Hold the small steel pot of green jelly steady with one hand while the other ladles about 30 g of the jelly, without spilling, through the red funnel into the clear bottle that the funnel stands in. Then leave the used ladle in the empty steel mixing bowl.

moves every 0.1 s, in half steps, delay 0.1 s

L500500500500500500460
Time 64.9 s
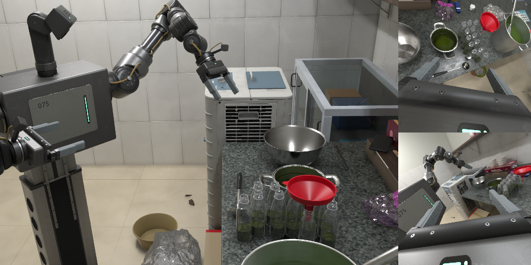C525 R409614496567507574572517433110e317654442 L518625592550573453443487419110e468569684

L502512500500506500460
L506534500500514498460
L510562502500524496460
L516586502500532496460
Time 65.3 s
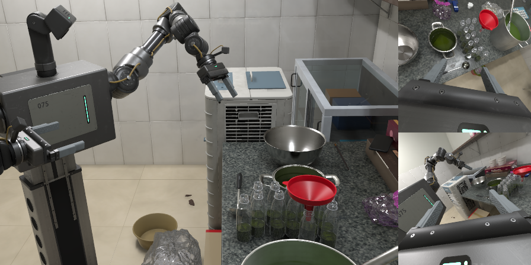C525 R409614496567507574572517433110e317654442 L518629592548573451438488422073e470573685

L516600500500538494465e525606533
L516606500500542494500e511580524
L514606500500542494500
L514606502500542494500
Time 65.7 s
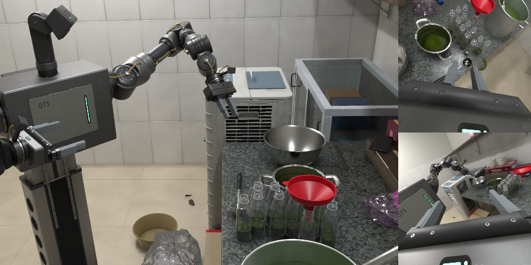C525 R410614497567507574572517433110e318654442 L522648592536571440420490440031e475592691

L514608502500540494500
L516608504500540494500
L514610502500540494500
L514612502500540492500
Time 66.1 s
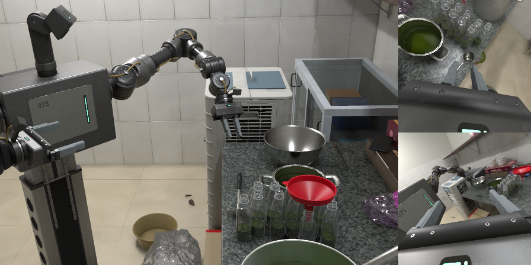C525 R409614496567507574572517433110e317654442 L525668591521570432407493464031e478600691

L512612502502540492500
L512612500502540494500
L510612498500538494500
L510612498500534496500
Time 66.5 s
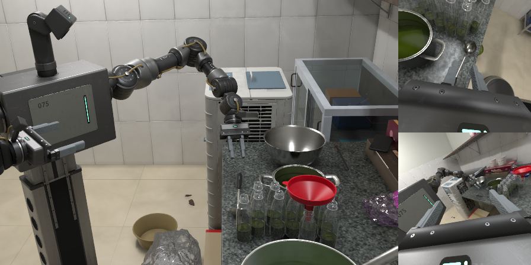C525 R409614496567507574572517433110e317654442 L527690591505570428401497490031e487608686

L508600498500528496500
L506580496500522496500
L504550496500514496500
hold
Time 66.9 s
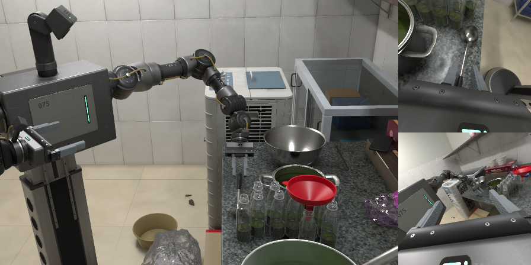C525 R410614496567507574572518433110e317654442 L529707591494569428400500508031e494620678

L500504500
hold
hold
L500518496
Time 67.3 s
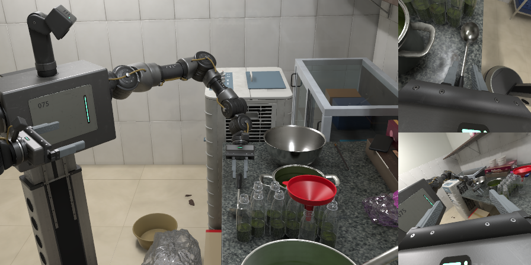C525 R409614496567507574572517433110e317654442 L529709591493569428400500509031e495622677

L500538490
L498554484
L500556484
L498552488
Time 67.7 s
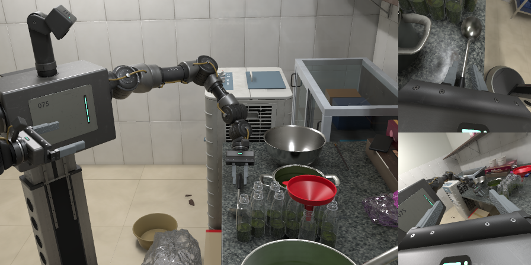C525 R410614496567507574572517433110e317654442 L528716589493569428400500510031e496626675

L500540492
L500524498
hold
hold
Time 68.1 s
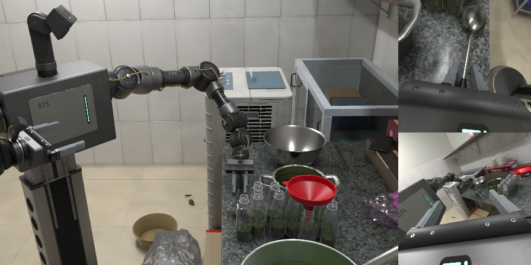C525 R410614496567507574572517433110e317654442 L528723587493569428400500509031e498632671

hold
L500500500500500500469
hold
hold
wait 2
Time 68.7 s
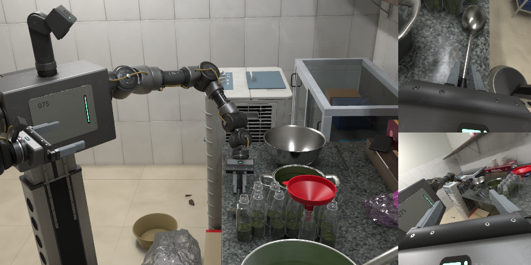C525 R409614496567507574572517433110e317654442 L528723587493569428400500509015e498632671

hold
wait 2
L500478506
L499458520
L500456556500498500500
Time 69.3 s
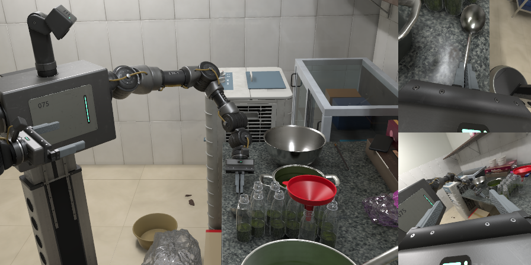C525 R410614496567507574572517433110e317654442 L528723588493569428400500509005e498631672

L495472590500496500500
L496488616500494500500
L496494624500494500500
L498498624500494502500
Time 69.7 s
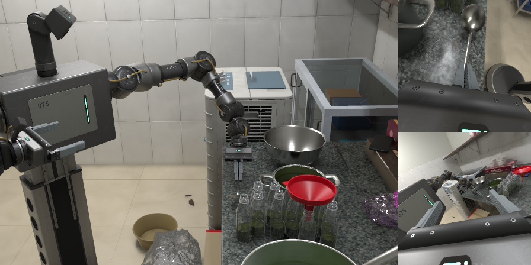C525 R409614496567507574572517433110e317654442 L528716602495569428400501507005e494621679

L498500624500494502500
L498502622500494500500
L498504620500494500500
L497512604500494500500
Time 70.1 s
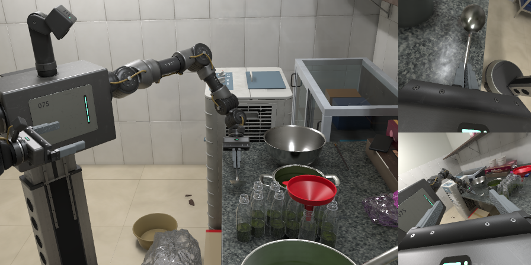C525 R410614496567507574572517433110e317654442 L528716626498569428400500503005e490613683

L499520586
L500532550500498500500
L501538522
L500528504
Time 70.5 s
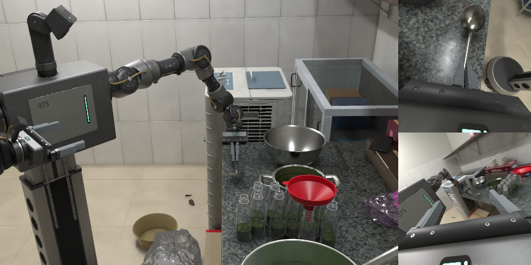C525 R409614496567507574572517433110e317654442 L528719643500569428400500500005e489615683

L500512500
hold
hold
hold
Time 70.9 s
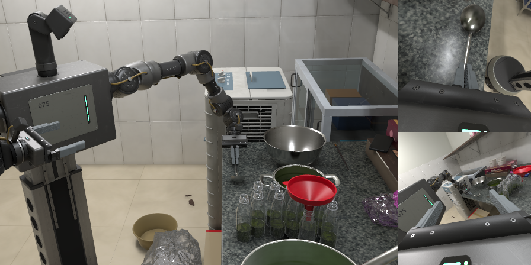C525 R410614496567507574572517433110e317654442 L528723643500569428400500500005e490619682

L500500500500500500531
hold
hold
hold
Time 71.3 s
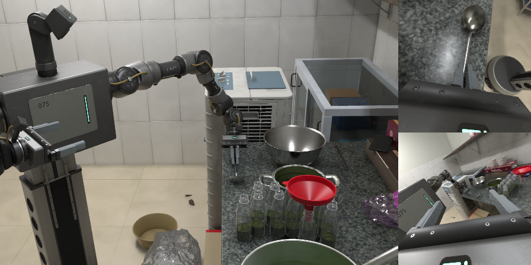C525 R410614496567507574572517433110e317654442 L528723643500569428400500500015e490619682

hold
hold
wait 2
L500488502
L500468506
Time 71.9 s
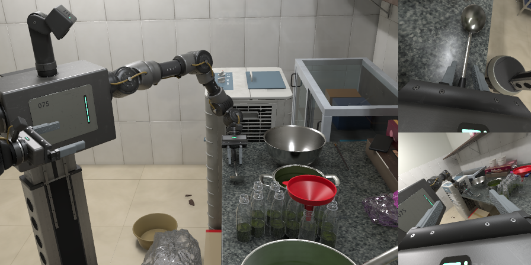C525 R410614496567507574572517433110e317654442 L528723643500569428400500500036e490619682

L502444500502498498500e475448523
L506426488506498494500e469426523
L511422464512498490500
L514430442520498485500
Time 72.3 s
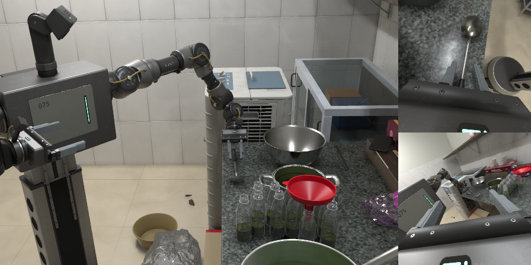C525 R410614496567507574572518433110e318654442 L529714643502570429400501499036e487611686

L522444419523498481500
L525452409527498479500
L527458405527498479500
L525460403527496479500
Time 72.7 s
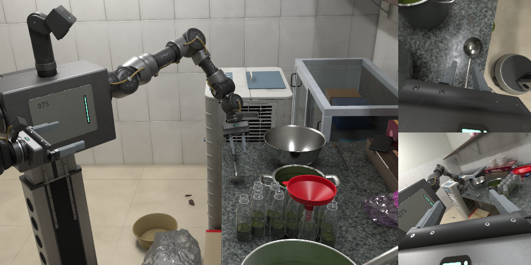C525 R409614496567507574572517433110e318654442 L532703629512579439401513498036e484598686

L525466403527496479500
L525470403527496479500
L527476405527498479500
L527482405525498479500
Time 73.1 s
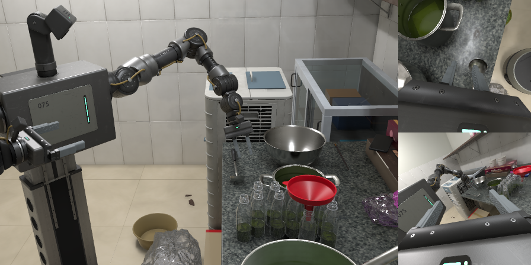C525 R409614496567507574572517433110e318654442 L537696611524586455404527500036e488600682

L527490407525496481500
L527500407523496481500e563678412
L523508417520496483500e557646394
L518510429516498488500e545592405
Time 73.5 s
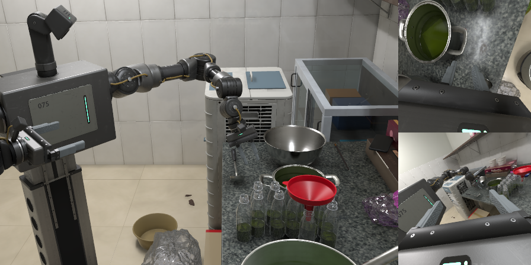C525 R409614496567507574572517433110e318654442 L542694593536588469408539503036e498626672

L509510454512498492500e530546433
L503506478
hold
hold
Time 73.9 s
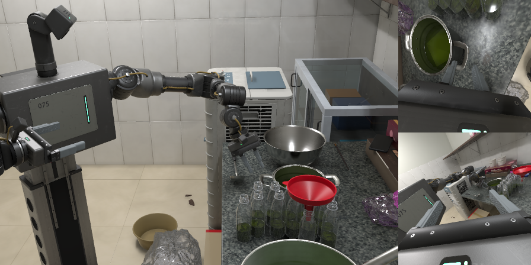C525 R410614496567507574572518433110e317654442 L544696583543587477411545506036e504638658

hold
hold
hold
L506514496
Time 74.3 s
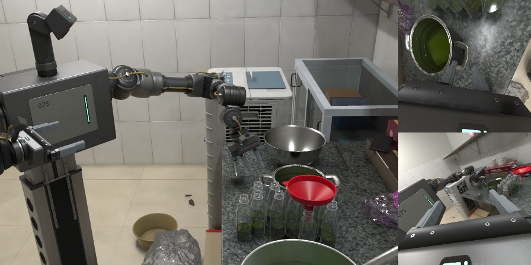C525 R410614496567507574572517433110e317654442 L544696583543587477411545506036e504638658

L514530492e502504494
L522546487e502512492
L526550485e502516488
L522546487
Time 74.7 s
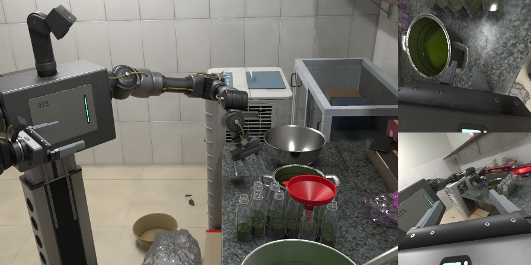C525 R409614496567507574572517433110e317654443 L546700582543587477411545506036e505639657

L516534490
L508518496
L502508498
hold
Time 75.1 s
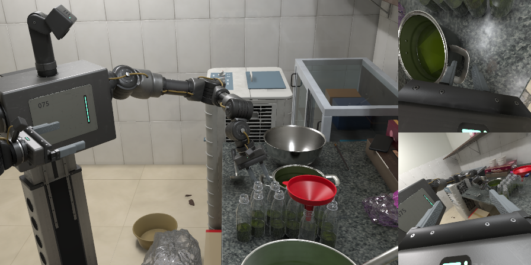C525 R410614496567507574572517433110e317654442 L550708580542588477411545506036e505643655

hold
hold
L500498500500500500464
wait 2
L500500500
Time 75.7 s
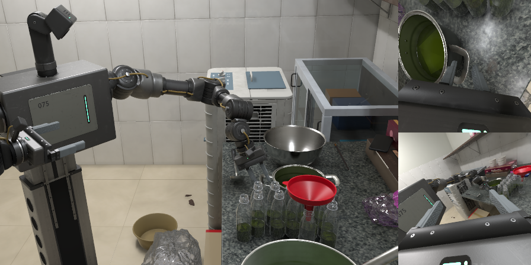C525 R410614496567507574572517433110e317654443 L550708580543587477411545506033e505643655

hold
hold
hold
hold
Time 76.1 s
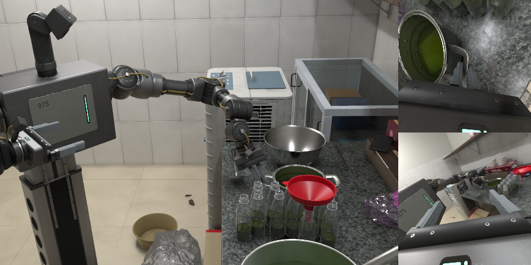C525 R409614496567507574572517433110e317654443 L550708580543587477411545506011e505643655

L488498500
L474498501
L454500501
L442498502
L436498500500498504500
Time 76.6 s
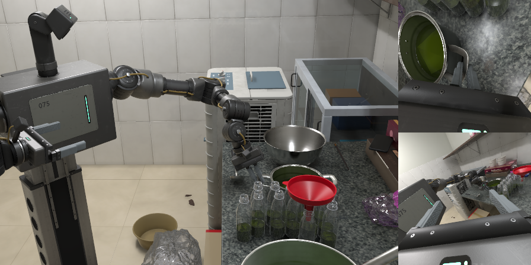C525 R410614496567507574572518433110e317654442 L546708580544587477411546505011e504642656

L436500496498496504500
L438500492498494504500
L436500488498492504500e511500476
L435500484500492504500e519494461
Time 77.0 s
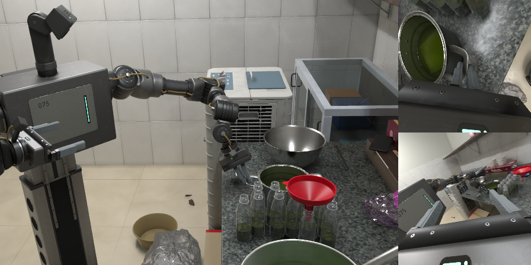C525 R410614496567507574572518433110e317654442 L534708580545587478411546502011e504643656

L435500482500490504500e528474449
L441500480500490504500e534454441
L445500478500490504500e538438429
L445500476500490504500e539426417
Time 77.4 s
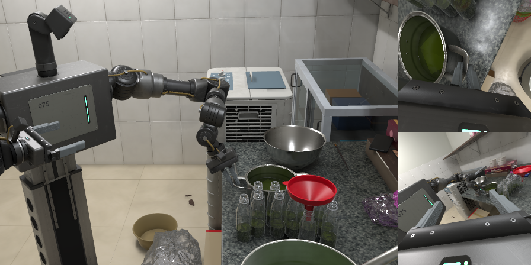C525 R410614496567507574572518433110e318654442 L523708577546587482411546495011e509640646

L443502474500490504500e535418395
L443500474500488504500e528418379
L447500474500486504500e518426371
L453500475500488504500e508440382
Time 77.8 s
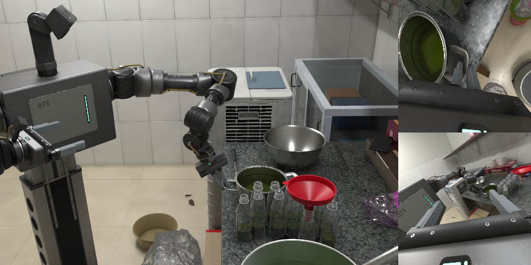C525 R410614496567507574572517433110e317654442 L514708573548587485412546488011e515626626

L463500477500490504500e497454404
L474500485500494504500e498472436
L484500492
hold
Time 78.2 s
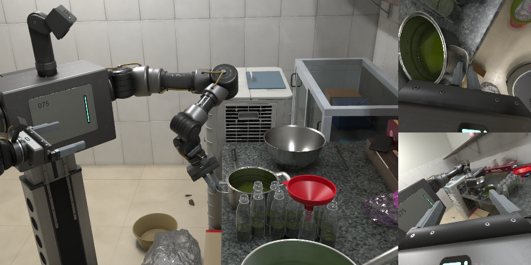C525 R410614496567507574572517433110e317654443 L507708569549587489413546481011e515617606

hold
hold
Re480482495
Re462464489
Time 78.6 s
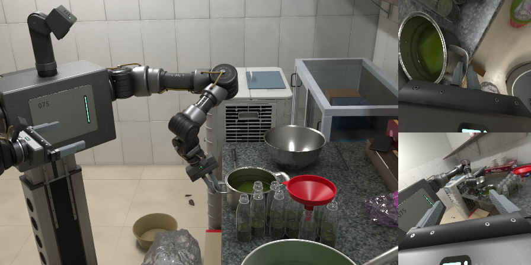C525 R410614496567507574572517433110e318654442 L507708569549587489413546481011e515616605

Re452450487
Re456450489
Re458448491
Re462450493
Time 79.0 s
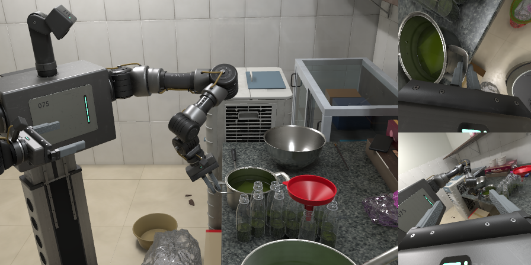C525 R410614496567507574572517433110e310646441 L507708569548587489413546481011e515616605

Re468446493
R506506506502502502460e482462495 L496500498500500502521
R518518515506504508460
R537536531512508516460
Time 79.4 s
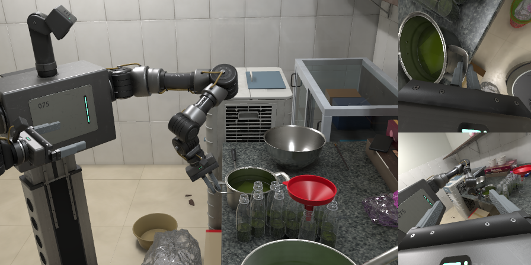C525 R410615497567507574572519433110e304637439 L506708569549587490413546481018e515616604

R553554544519512521500
R568564556523514525460 L498488502
R572570560525516527460 L492466502e496456490
R572570560525516529469e584552511 L488444514496502502500e496430510
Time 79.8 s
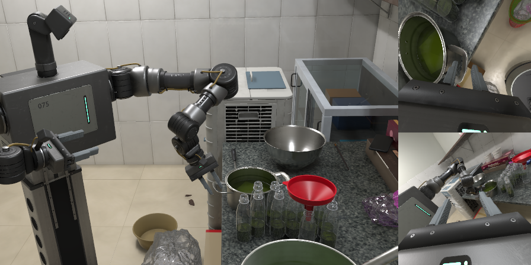C525 R421625505571508570563537431060e313643439 L506706569548587489413545481032e515616605

R570570558525516529500e585550517 L491436532492504504500e500432566
R566562556523516527500 L502444556488506508500e500464646
R562564556521514525500 L512472574484508512500e489516720
R560556552519514523500 L522490581480510513500e458550767
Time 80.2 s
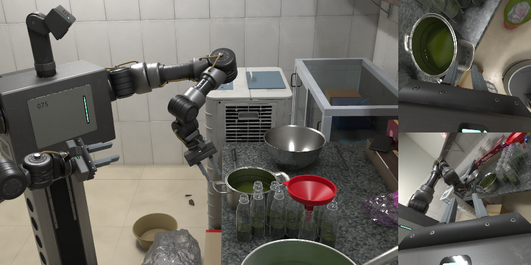C525 R434638516577510564547558434036e329652442 L505696576544588483411541481032e515605616

R557554546517512522500 L525498583478510513500
R553554542517512522500 L524500581478512511500
R551554540519512521500 L524498581478512513500
R557560546521514523500 L529500593476514513500
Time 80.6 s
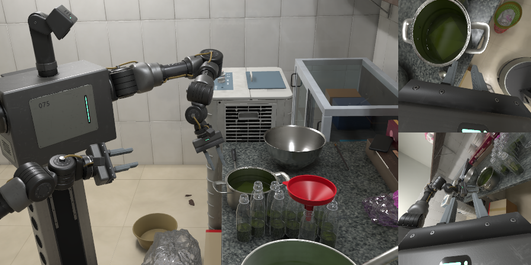C525 R445648524579514559533572438036e342661447 L510695591535588469406531483032e503616665

R566566554523516525500 L531504603474514515500
R570570558523516527500 L533510609472514515500
R572572558523516527500 L533514609472514515500
R570570552523514527500 L533518605474514513500e409534547
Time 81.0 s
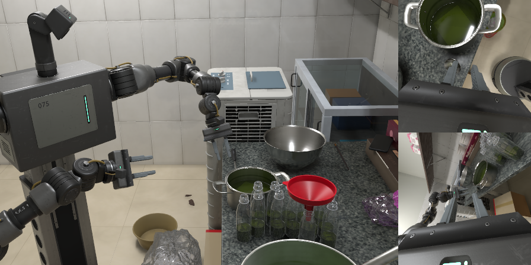C525 R458661535582519554515584448036e355671457 L516696610522585452403518487032e475629695

R570570550521514525500 L531522601476514513500e443522526
R570570550521514525500 L529526599478512513500e470510513
R570570552521514525500 L529532597478512513500e496496502
R570570550521514525500 L529538595480510513500e516490494
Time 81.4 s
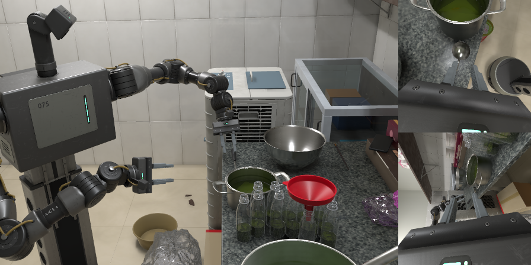C525 R471674544583525550496592460036e367679470 L522700630511578438401508493032e461634702

R569570548521514523500 L527540587482510511500e534488485
R569570544521514523500 L522536571486508508500e541486481
R569568542519514521500 L516526552490504506500e540484485
R567568542519512521500e548502567 L509514528
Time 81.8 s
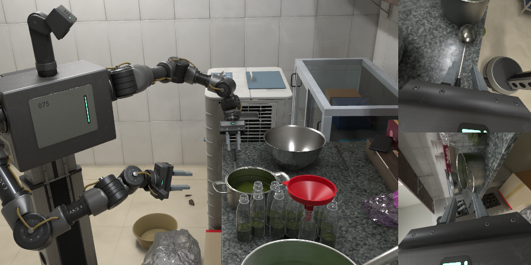C525 R485688553583532547478594475036e376684484 L527708646501570429400501499032e466632700

R563564538517512520500e546496561 L502506510
R553552528512510516500
R537538519508508510500
R520520507504504506500
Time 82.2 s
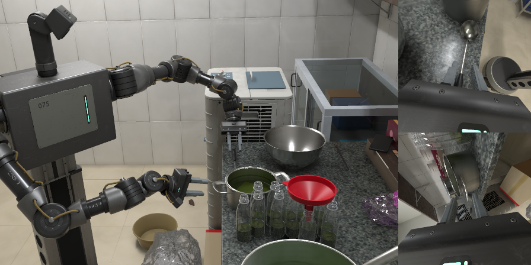C525 R497699560582537544465593486036e385684496 L528709648501569428400500499032e469630699

hold
hold
hold
L500498500500502500500
Re504490490
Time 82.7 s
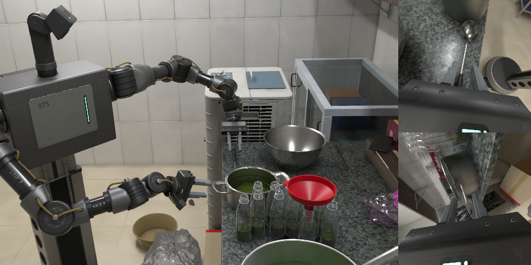C525 R498701561581538544464592488036e387683499 L528709648501570428400500499032e469630699

Re511476476
Re519462465
Re521458463
R506502502e523462477 L500508496
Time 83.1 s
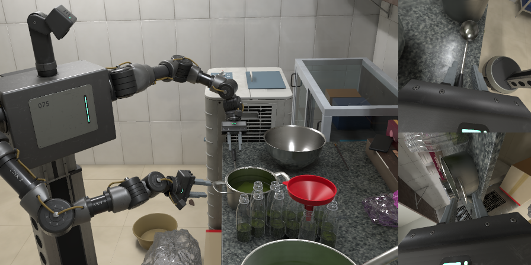C525 R498701561581538544464592488036e388680495 L528709648500569428400500500032e469630698

R518508511e524476503 L502526488e508502492
R533516521e527486531 L503544480e518502489
R543520525e529490547 L503554478e524502485
R545520525e530490551 L501556480e523508483
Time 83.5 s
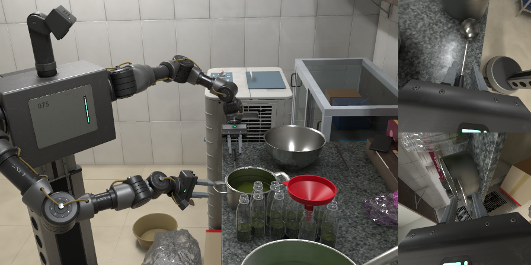C525 R501702563581538544464592488036e393675495 L528713646500569428400500500032e471630697

R539516521e525490547 L500548486
R526512515e519492535 L500534492
Re509496518 L500516498
hold
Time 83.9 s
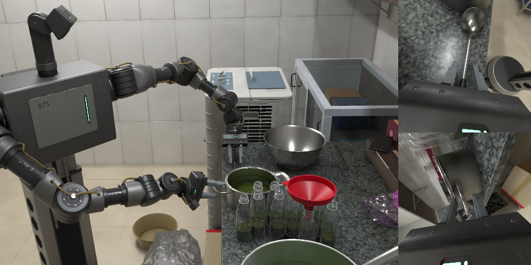C525 R509706567581538544464592488036e398673504 L529722643500569428400500500032e475632694

hold
hold
R500500500500500500464 L498500500500500500468
hold
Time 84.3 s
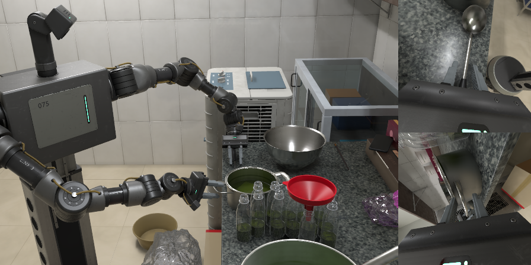C525 R509706567581538544464592488036e398672504 L529723643500569428400500500032e475633694

hold
hold
hold
hold
